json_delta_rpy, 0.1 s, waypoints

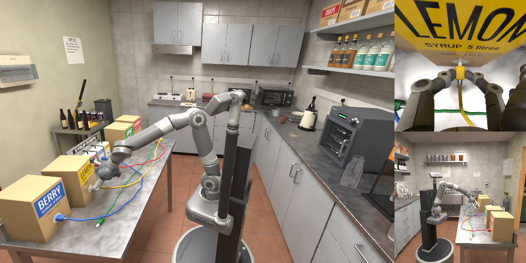R 580 363 76, 53 24 -81, 45 -89 4, 14, tips 0 -20 175, 30 126 155, 0 18 177, -30 126 155. Base. Camera -214 890 736, 37 -85 -37, -91 -41 4

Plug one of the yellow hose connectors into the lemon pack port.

{"arm": {"position": {"x": 3.0, "y": 2.1, "z": 0.5}, "rotation": {"roll": 0.1, "pitch": -0.1, "yaw": 0.0}, "grip": 0.00, "thumb": {"thumb_x": 0.0, "thumb_y": 35.0, "thumb_z": -19.3}, "index": {"index_x": 0.0, "index_y": -0.6, "index_z": 0.6}, "middle": {"middle_x": 0.0, "middle_y": -51.6, "middle_z": -34.7}, "ring": {"ring_x": 0.0, "ring_y": 0.0, "ring_z": -0.1}}, "base": {"forward": 0.5, "left": 0.0, "turn_left": 0.0}}
